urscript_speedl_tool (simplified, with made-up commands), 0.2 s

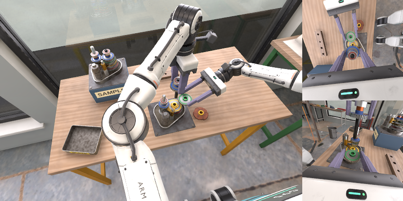R 133 602 415, -86 37 -36, -39 0 92, 62. L 81 475 393, 1 100 0, 31 0 -95, 56. Base. Camera 684, -4 83 56, 100 5 0

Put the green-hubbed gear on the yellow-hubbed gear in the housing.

right: speedl(in_tool([0.042, -0.003, 0.119, 0.00, 0.00, 0.00]), a=5)
right: rq_move(152)
left: speedl(in_tool([0.000, 0.000, 0.000, 0.00, 0.00, 0.00]), a=5)
left: rq_move(163)
set_base([0.000, 0.000, 0.00])
